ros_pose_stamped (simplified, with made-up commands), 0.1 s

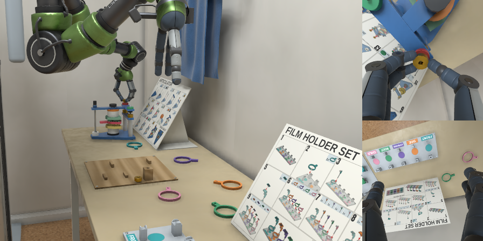R 301 -469 401, 0 1 -100, 14 99 1, 126, tips 0 -75 146, 12 74 147, -12 74 147. L 443 600 168, 3 -4 -100, -71 70 -4, 15, tips 0 16 143, 12 -18 145, -12 -16 145. Base. Camera 36 -1241 481, 35 91 -22, 94 -35 3
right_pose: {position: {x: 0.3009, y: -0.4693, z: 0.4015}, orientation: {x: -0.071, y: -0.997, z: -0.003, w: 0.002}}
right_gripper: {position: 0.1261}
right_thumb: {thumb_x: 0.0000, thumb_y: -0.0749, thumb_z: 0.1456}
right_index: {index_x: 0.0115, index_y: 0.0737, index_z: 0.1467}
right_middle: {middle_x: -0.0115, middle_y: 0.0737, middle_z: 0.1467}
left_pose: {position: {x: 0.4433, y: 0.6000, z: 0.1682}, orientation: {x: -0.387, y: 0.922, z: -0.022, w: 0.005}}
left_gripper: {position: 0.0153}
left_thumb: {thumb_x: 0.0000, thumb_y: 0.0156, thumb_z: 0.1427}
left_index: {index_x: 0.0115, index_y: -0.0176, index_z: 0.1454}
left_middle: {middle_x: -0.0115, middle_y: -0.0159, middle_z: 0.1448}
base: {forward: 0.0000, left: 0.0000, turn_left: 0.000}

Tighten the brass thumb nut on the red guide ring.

right_pose: {position: {x: 0.3011, y: -0.4692, z: 0.4015}, orientation: {x: -0.071, y: -0.997, z: -0.003, w: 0.003}}
right_thumb: {thumb_x: 0.0000, thumb_y: -0.0748, thumb_z: 0.1456}
right_index: {index_x: 0.0115, index_y: 0.0736, index_z: 0.1468}
right_middle: {middle_x: -0.0115, middle_y: 0.0736, middle_z: 0.1468}
left_pose: {position: {x: 0.4452, y: 0.6021, z: 0.1674}, orientation: {x: -0.109, y: 0.994, z: -0.014, w: 0.003}}
left_gripper: {position: 0.0005}
left_thumb: {thumb_x: 0.0000, thumb_y: -0.0025, thumb_z: 0.1341}
left_index: {index_x: 0.0115, index_y: 0.0012, index_z: 0.1376}
left_middle: {middle_x: -0.0115, middle_y: -0.0016, middle_z: 0.1391}
base: {forward: 0.0000, left: 0.0001, turn_left: 0.000}
